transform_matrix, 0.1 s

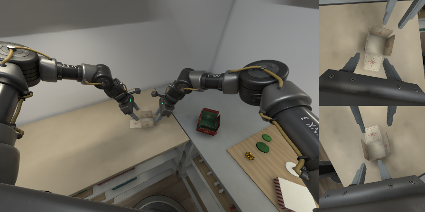R 550 86 885, -11 45 -89, 98 22 0, 35. L 559 207 881, 8 -38 -92, -97 -23 0, 67. Base. Camera 128 12 1425, 68 10 -73, 14 -99 0
right matrix: -0.194 0.975 -0.107 0.550 0.864 0.221 0.451 0.086 0.464 -0.005 -0.886 0.885; gripper: 0.035
left matrix: 0.210 -0.974 0.085 0.559 -0.899 -0.226 -0.375 0.207 0.385 0.002 -0.923 0.881; gripper: 0.067
base: 0.000 0.000 0.000

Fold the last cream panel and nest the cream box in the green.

right matrix: -0.206 0.975 -0.078 0.537 0.925 0.220 0.309 0.100 0.319 -0.009 -0.948 0.894
left matrix: 0.190 -0.974 0.122 0.544 -0.820 -0.226 -0.526 0.223 0.540 0.000 -0.842 0.859; gripper: 0.078
